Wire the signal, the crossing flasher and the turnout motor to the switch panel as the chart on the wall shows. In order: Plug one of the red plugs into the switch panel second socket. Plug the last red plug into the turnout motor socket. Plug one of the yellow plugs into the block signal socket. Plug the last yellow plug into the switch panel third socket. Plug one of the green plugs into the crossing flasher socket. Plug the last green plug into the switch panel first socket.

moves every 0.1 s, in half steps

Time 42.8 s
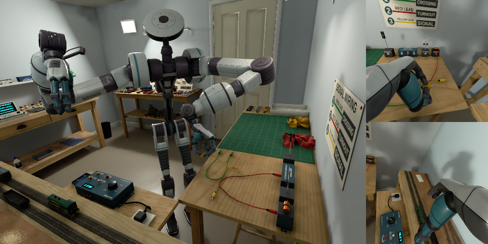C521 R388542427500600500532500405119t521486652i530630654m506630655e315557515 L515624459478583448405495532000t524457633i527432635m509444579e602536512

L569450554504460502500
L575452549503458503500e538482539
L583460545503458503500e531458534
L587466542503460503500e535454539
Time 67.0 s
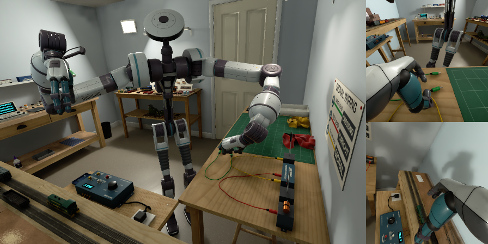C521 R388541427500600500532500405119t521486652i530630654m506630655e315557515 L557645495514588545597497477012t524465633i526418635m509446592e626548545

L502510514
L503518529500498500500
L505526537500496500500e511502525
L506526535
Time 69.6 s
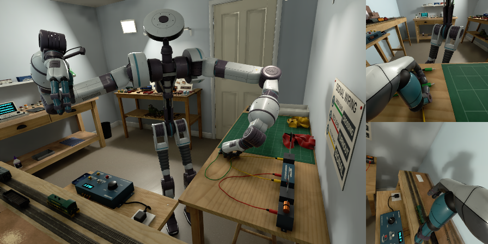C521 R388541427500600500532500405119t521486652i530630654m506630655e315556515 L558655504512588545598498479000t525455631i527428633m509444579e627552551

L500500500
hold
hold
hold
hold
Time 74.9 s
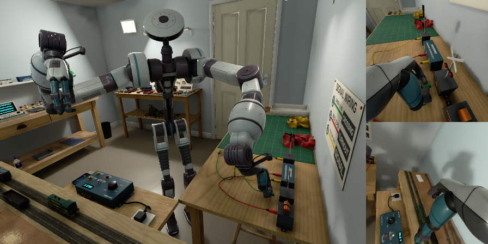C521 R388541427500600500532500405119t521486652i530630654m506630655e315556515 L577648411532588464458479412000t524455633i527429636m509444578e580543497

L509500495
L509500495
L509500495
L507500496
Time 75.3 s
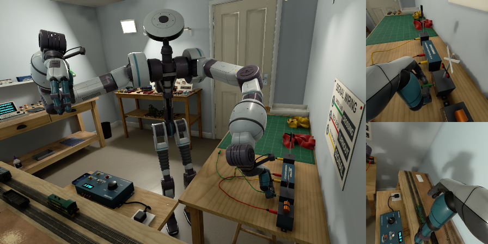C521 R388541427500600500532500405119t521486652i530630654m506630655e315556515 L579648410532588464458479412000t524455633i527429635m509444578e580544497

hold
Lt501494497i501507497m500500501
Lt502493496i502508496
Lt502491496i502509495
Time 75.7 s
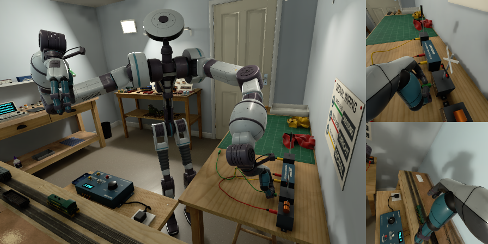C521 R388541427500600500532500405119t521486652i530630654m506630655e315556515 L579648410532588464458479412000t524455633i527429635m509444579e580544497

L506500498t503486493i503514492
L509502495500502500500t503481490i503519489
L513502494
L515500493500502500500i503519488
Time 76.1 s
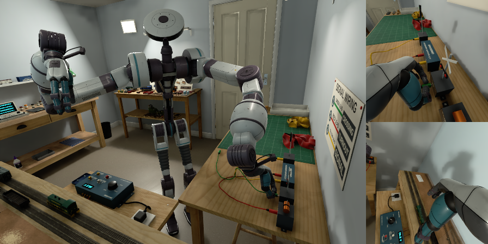C521 R388541427500600500532500405119t521486652i530630654m506630655e315556515 L580648409532588464457479412000t524454633i529428636m509444579e580544497

L516500491
L518500490
L516502491
L516500491
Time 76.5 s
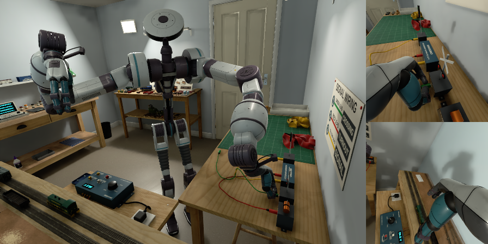C521 R388541427500600500532500405119t521486652i530630654m506630655e315556515 L581648409531588464457479412000t522454633i527428636m509444579e580544497

L518502490
L516502491
L513502494
hold
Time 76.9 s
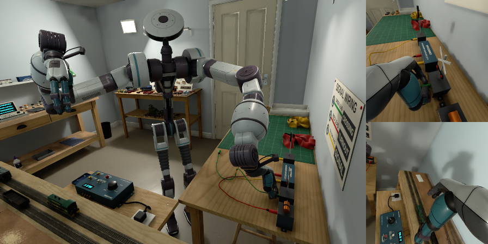C521 R388541427500600500532500405119t521486652i530630654m506630655e315556515 L582647408531588463457479412000t522454633i527428636m509444579e580544497

hold
L507502496
L503502500
L498502501
L497502503t506481490
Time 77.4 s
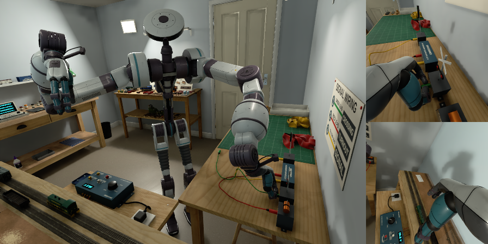C521 R389541427500600500532500405119t521486652i530630654m506630655e315556515 L582648408532588463457479412000t522454633i527428636m509444579e580544498

hold
hold
hold
hold
Lt504485492i503515491
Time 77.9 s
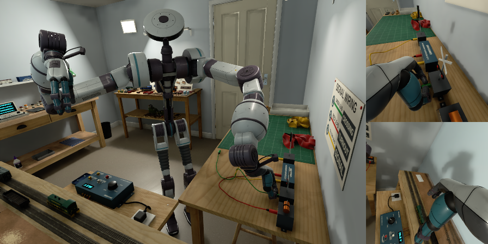C521 R389542427500600500532500405119t521486652i530630654m506630655e315556515 L582648408531588463457479412000t523454633i527428636m509444579e580544498

L500500500t502495498i501505498
L502500499t500501500i499500500
Li499499500
Lt500501500
L500500500t500501500i500498500
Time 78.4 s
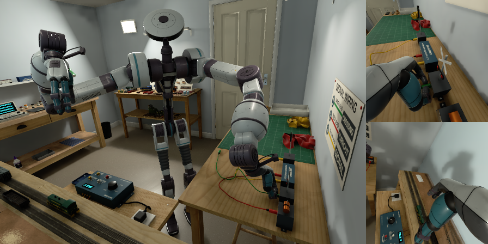C521 R388541427500600500532500405119t521486652i530630654m506630655e315556515 L582647408531588463457479412000t523455633i527427636m509444579e580544498

L494482502t500503500i500496500
L486460509500498500500t500508501i499492500m500501504
L477434516500488506500t501509500i499492500m500500507e519452507
L471424527499478511500i499495500m500500507
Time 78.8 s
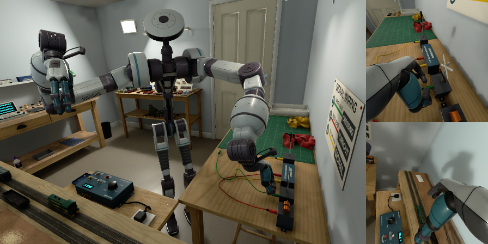C521 R389541427500600500532500405119t521486652i530630654m506630655e315556515 L579640410532588464460478411009t523462634i526420636m509445582e583539498

L466416534497468515500m500500507
L464416541495462519500t500501500m500501506
L462422551497460521500m500501506
L462436563500460518500
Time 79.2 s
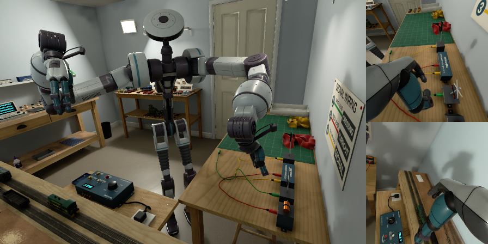C521 R388541427500600500532500405119t521486652i530630654m506630655e315557515 L572623419529590468485471405013t524465633i526419636m509445591e591529504

L463458578502460514500
L465478589502460509500
L469494597502460506500e546494542
L472498597501458504500
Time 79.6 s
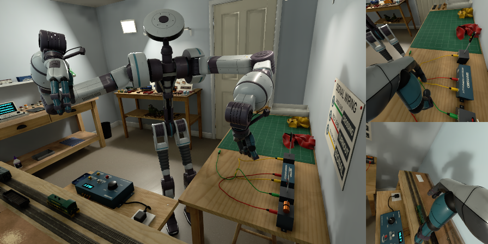C521 R388542427500600500532500405119t521486652i530630654m506630655e315557515 L565618437531592476514471405013t524465633i526419636m509445593e601527512

L473500596500458506500
L472504597501460507500
L472502597502460509500
L472502597505460509500
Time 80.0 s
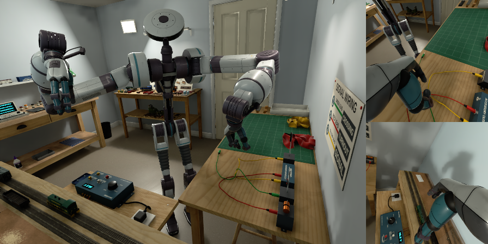C521 R388541427500600500532500405119t521486652i530630654m506630655e315557515 L559617457534593485541471413013t524465633i526419636m509445593e612527523

L470512598506460508500e541510552
L468522595511460507500e535514544
L466536586515462503500e523524530
L466550578520462502500e513534518
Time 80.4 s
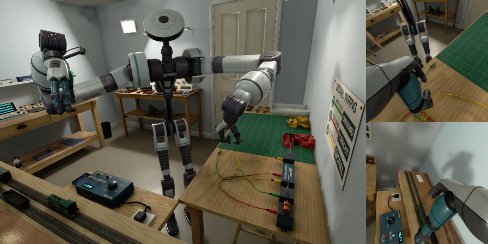C521 R389541427500600500532500405119t521486652i530630654m506630655e315557514 L553621477534594499564477426013t524465633i526419636m509445593e619530531

L467558570523464499500
L469560565524466498500
L469560563526466497500
L469556560529468497500
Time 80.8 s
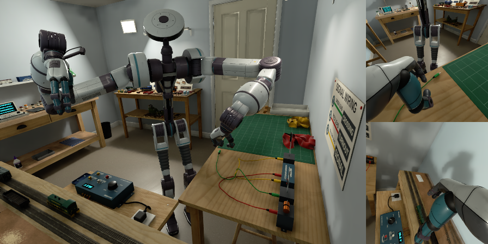C521 R388541427500600500532500405119t521486652i530630654m506630655e315557515 L546633492533591523580486441013t524465633i526419636m509445593e619538532

L471554556527468498500
L474552553527470501500
L479544546523476502500
L484536537515482503500
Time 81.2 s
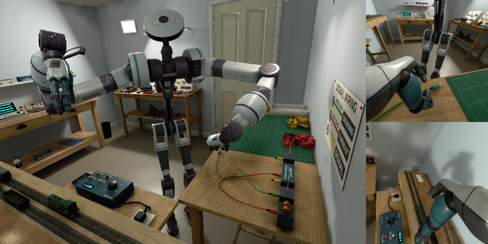C521 R388541427500600500532500405119t521486652i530630654m506630655e315557515 L541643503527584546590495457013t524465633i526419636m509445593e618548533

L490520522507490502500
hold
hold
hold
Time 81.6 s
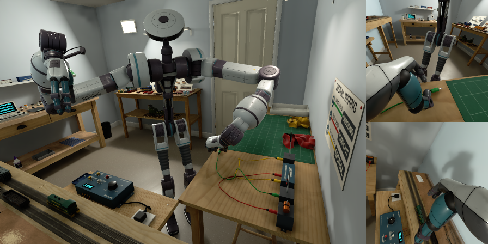C521 R388541427500600500532500405119t521486652i530630654m506630655e315556515 L539645506525583550592497461013t524465633i526419636m509445593e619550534

Le499492496
Le496474485
Le491458476
Le487450472
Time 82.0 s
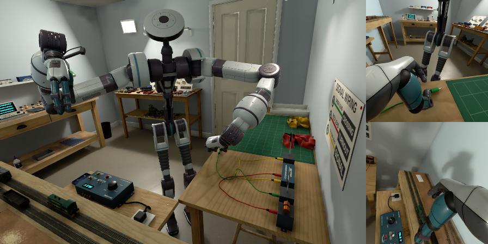C521 R389541427500600500532500405119t521486652i530630654m506630655e315556515 L540645506524583550592497461013t524465633i526419636m509445593e618545532

Le484448469
L500500500501500502500e481448469
Le479450468
Le484460477
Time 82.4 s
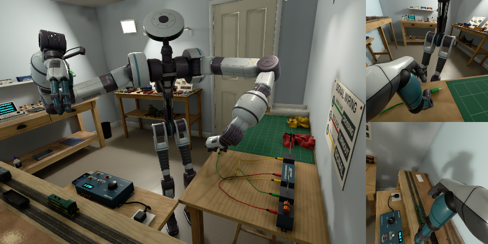C521 R388541427500600500532500405119t521486652i530630654m506630655e315556515 L540645506524583550592497460013t524465633i526419636m509445593e614535526

hold
hold
hold
L507510518500498500500e515516518
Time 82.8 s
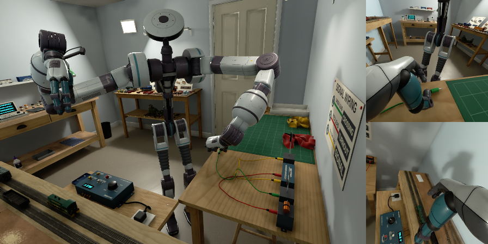C521 R388541427500600500532500405119t521486652i530630654m506630655e315556515 L540645506524583550592497461013t524465633i526419636m509445593e613533524

L513524534502496499500e527536538
L515536540e530552545
L512538529498498501500e523550540
L507540520e512542524
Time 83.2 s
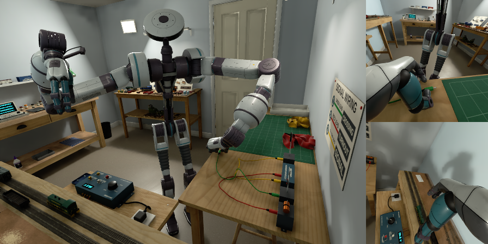C521 R389541427500600500532500405119t521486652i530630654m506630655e315557515 L542652513523583551593497462013t524465633i526419636m509445593e618541532

L505530509e502526509
L500514500499500498500
L500510500
hold
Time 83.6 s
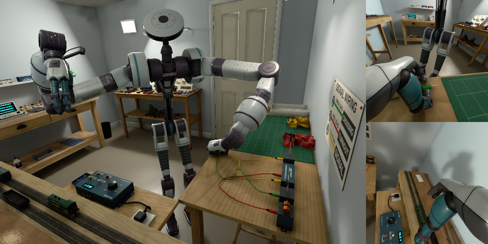C521 R388541427500600500532500405119t521486652i530630654m506630655e315556515 L542655514523583551593497463012t525465633i526420635m509445593e619544533

Li499499501
Lt499499500i499501501
L503506497t499495500i500504501
L503502497
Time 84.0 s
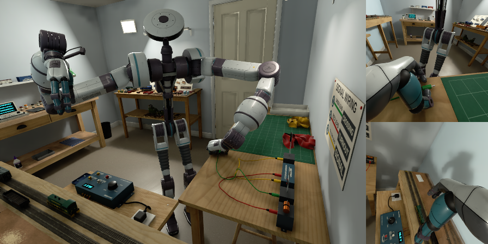C521 R388542427500600500532500405119t521486652i530630654m506630655e315556515 L542655514523583551593498463011t525464633i526420635m509445593e619544533

L503502497i500504501
Li500504500
Li500505500
Lt500498500
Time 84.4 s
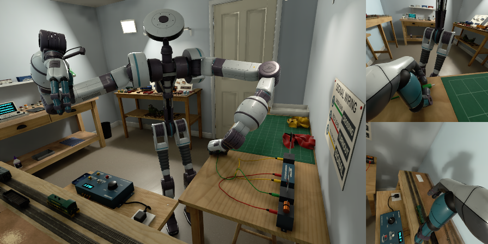C521 R388541427500600500532500405119t521486652i530630654m506630655e315556515 L543655514523583551593497463004t524460633i527426635m509445593e619544533

Lt500497500i501504500
Lt500496501i501504501
Li501504501
Lt500499499i500501499
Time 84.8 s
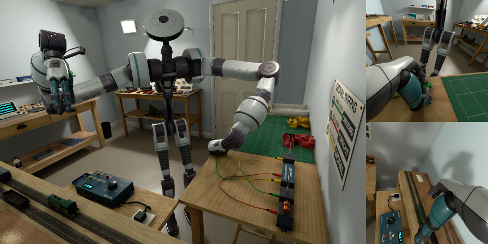C521 R388541427500600500532500405119t521486652i530630654m506630655e315556515 L543655514523583551593497463000t525458633i528429636m509445593e619544533

Lt500496497i500505496m500500497
Lt500491495i501508494m500501496
L500498500i502509495
L500484500t501492497i502508497m500500496
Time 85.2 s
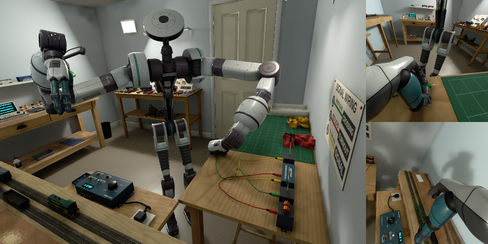C521 R389541427500600500532500405119t521486652i530630654m506630655e315556515 L543655514523583551593497463000t524457632i527430634m509446589e619544533

L500468500499502498500t501493498i501507497m500500496
L498450501489512496500t501496499i500504499m500500496
L497438503482524494500i500504498m500500496
L502432499479530494500t501495498i501505497m500500496
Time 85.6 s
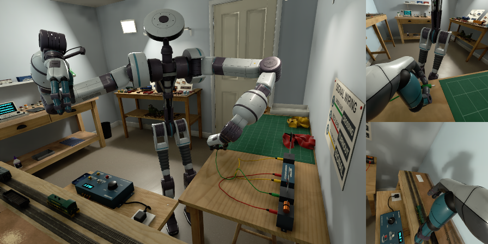C521 R389541427500600500532500405119t521486652i530630654m506630655e315556515 L543646514529586542589492455000t524457633i527430635m509446584e620537534

L509434492482530494500t501493497i501506496m500500496
L522442479483530496500t501492497i501507496m500500496
L534450466485532497500t502491497i502508496m500499497
L545458457487534497500t502490496i502509495
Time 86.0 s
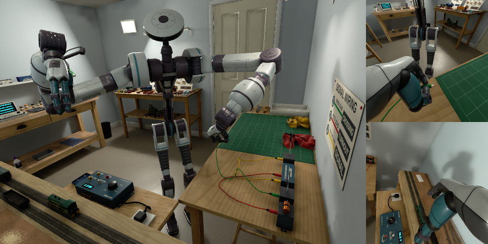C521 R388541427500600500532500405119t521486652i530630654m506630655e315556515 L547633509538589523577483439000t524457633i527430635m509446579e621526535

L549464453489534496500m500499499e494460492
L551466449493536495500t502489496i502511495
L553466448496538495500
L556470445497538497500
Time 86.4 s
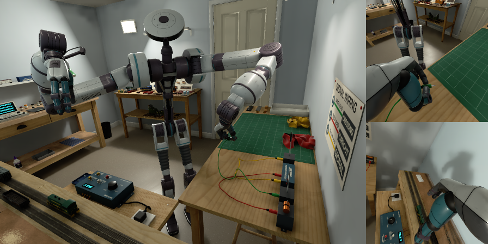C521 R388541427500600500532500405119t521486652i530630654m506630655e315557514 L558626498544590507559477422000t524456633i529430636m509445579e620519534

L556478442499538496500
L555492441502538493500
L554506439504538492500e473490465
L551524439502540490500e469498460
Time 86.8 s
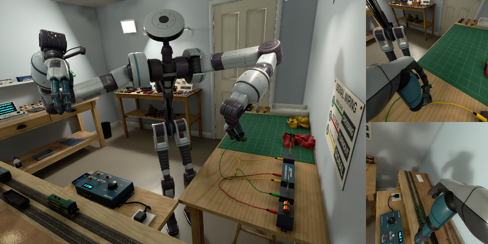C521 R389541427500600500532500405119t521486652i530630654m506630655e315556515 L569624486546589495535477409000t524456633i529431636m509445579e617516530

L548532439501540489500e468504459
L545538441501540489500
L548538442501540489500
L548538442499540490500e489534481
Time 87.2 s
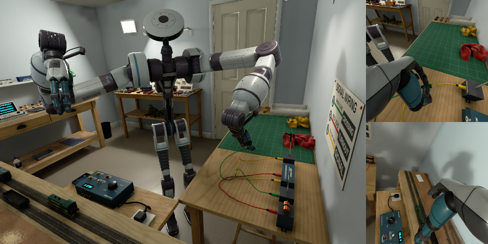C521 R388541427500600500532500405119t521486652i530630654m506630655e315556515 L579630473549586483507476403000t524456633i529431636m509445579e611518523

L549540443498540491500e497542490
L549544446496540493500
L548546449494540492500e502534499
L543554461493538495500e514548514
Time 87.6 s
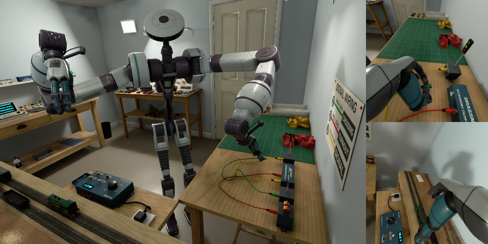C521 R389541427500600500532500405119t521486652i530630654m506630655e315556515 L589639460546583468479475406000t524456633i529431636m509445579e611525522

L542558475496534498500e523558528
L541538481496524501500e525546533
L538518483496514501500e520526527
L524508491497506500500
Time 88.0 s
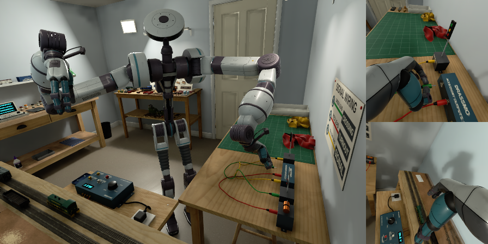C521 R389541427500600500532500405119t521486652i530630654m506630655e315557515 L597646455539582459463473411000t524456633i529431636m509445579e615534527

Lt502491495i500509494
Lt502494497i499506496
Lt502496498i500505497
hold
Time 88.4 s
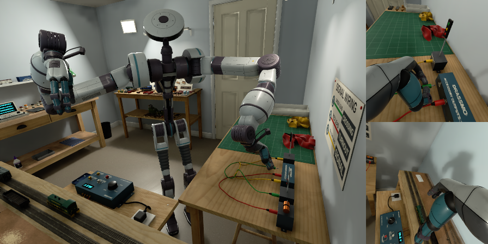C521 R388542427500600500532500405119t521486652i530630654m506630655e315557515 L598647454539582458462473412000t525457633i527430636m509445579e616534527

hold
L501502502
hold
hold
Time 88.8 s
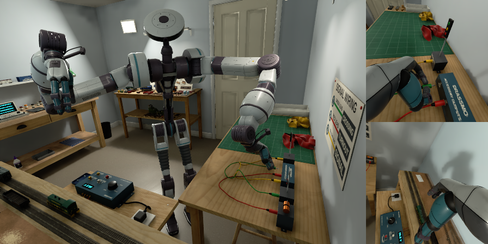C521 R389541427500600500532500405119t521486652i530630654m506630655e315557515 L598647455539582458462473412000t525457633i528430636m509445579e616534527

L500500500
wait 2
L506504498500504500500
L512506495500506500500
L513504494499506498500
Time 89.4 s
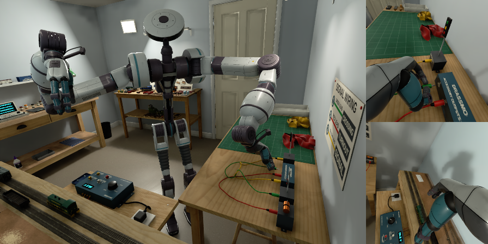C521 R388541427500600500532500405119t521486652i530630654m506630655e315557515 L599648454538582457460473412000t525457633i528430636m509445579e616534528

L510500494
L509500495
L509500495
L509500495
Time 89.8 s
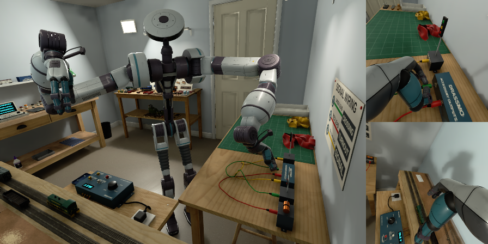C521 R388541427500600500532500405119t521486652i530630654m506630655e315557515 L601648453538581456459472413000t525457633i528430636m509445579e616534528

L509500495
hold
Lt501495498
Lt502493497i501507496
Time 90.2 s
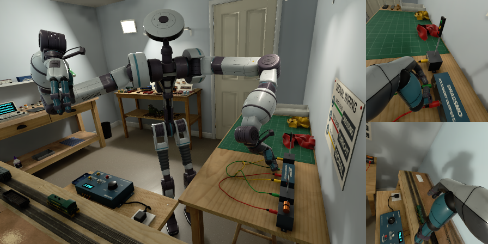C521 R388541427500600500532500405119t521486652i530630654m506630655e315557515 L602648452538581456459472413000t525457633i528430636m509445579e616534528

Lt502492497i501508496
Lt502490495i502510494
L507500496t503484492i503515491m500500501
L510502494t503481490i504518488
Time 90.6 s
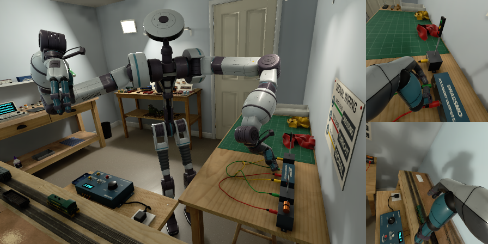C521 R388541427500600500532500405119t521486652i530630654m506630655e315557515 L602648452538581456459472413000t525456633i528430635m509445579e616534528

L514500491t503480490
L515502493i504519488
L515500493m500500499
L516500491
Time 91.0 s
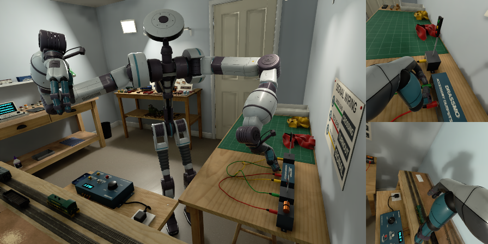C521 R388541427500600500532500405119t521486652i530630654m506630655e315557515 L604648452538581456459472413000t524456633i527430636m509445579e616535528

L518502490
L518502490
L516502491
hold
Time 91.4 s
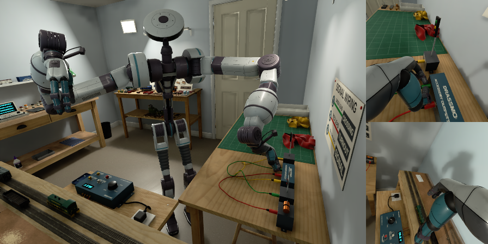C521 R388541427500600500532500405119t521486652i530630654m506630655e315557515 L605648451538581456459472413000t523456633i527430636m509445578e617535528

L514502491
hold
hold
L509502495
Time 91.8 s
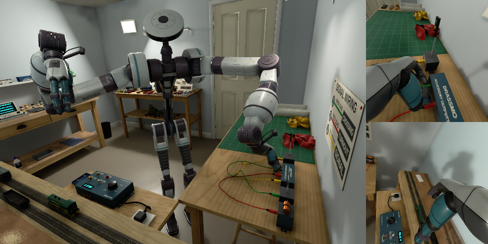C521 R388541427500600500532500405119t521486652i530630654m506630655e315557515 L605648451538581456459472413000t523456633i527430636m509445578e616535528

L503502497
L500502500
L497502503
hold
